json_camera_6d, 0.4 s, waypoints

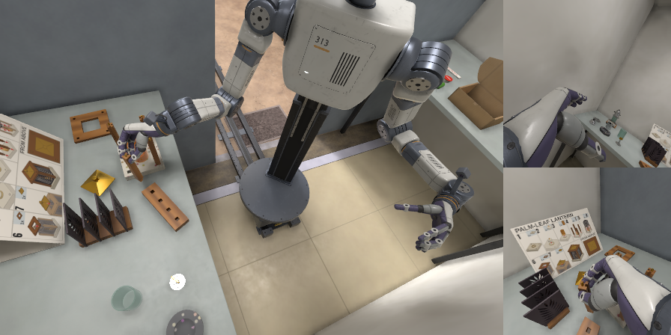R -361 -32 729, -46 84 29, -84 -51 17, 13, tips 16 33 124, 21 61 126, 4 62 125, -13 55 122, -28 57 110. L 429 149 675, -100 9 3, -3 -58 81, 96, tips 15 12 123, 21 -106 124, 4 -106 125, -13 -107 122, -28 -104 102. Base. Camera 855, 12 -51 -85
{"right": {"position": [-0.361, -0.032, 0.729], "rotation": [-0.291, 0.164, -0.942, -0.840, -0.514, 0.170], "gripper": 0.013, "thumb": [0.016, 0.033, 0.124], "index": [0.021, 0.061, 0.126], "middle": [0.004, 0.062, 0.125], "ring": [-0.013, 0.055, 0.122], "little": [-0.028, 0.057, 0.110]}, "left": {"position": [0.429, 0.149, 0.675], "rotation": [-0.091, -0.809, -0.581, -0.029, -0.581, 0.813], "gripper": 0.096, "thumb": [0.015, 0.012, 0.123], "index": [0.021, -0.106, 0.124], "middle": [0.004, -0.106, 0.125], "ring": [-0.013, -0.107, 0.122], "little": [-0.028, -0.104, 0.102]}, "base": [0.000, 0.000, 0.000]}

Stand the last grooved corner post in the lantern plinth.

{"right": {"position": [-0.397, -0.058, 0.745], "rotation": [-0.491, -0.006, -0.871, -0.592, -0.731, 0.339], "gripper": 0.000, "thumb": [0.017, 0.050, 0.119], "index": [0.020, 0.050, 0.122], "middle": [0.004, 0.056, 0.123], "ring": [-0.013, 0.056, 0.122], "little": [-0.028, 0.058, 0.110]}, "left": {"position": [0.429, 0.149, 0.675], "rotation": [-0.091, -0.808, -0.582, -0.029, -0.582, 0.813], "gripper": 0.096, "thumb": [0.015, 0.012, 0.123], "index": [0.021, -0.106, 0.124], "middle": [0.004, -0.106, 0.125], "ring": [-0.013, -0.107, 0.122], "little": [-0.028, -0.104, 0.102]}, "base": [0.000, 0.000, 0.000]}
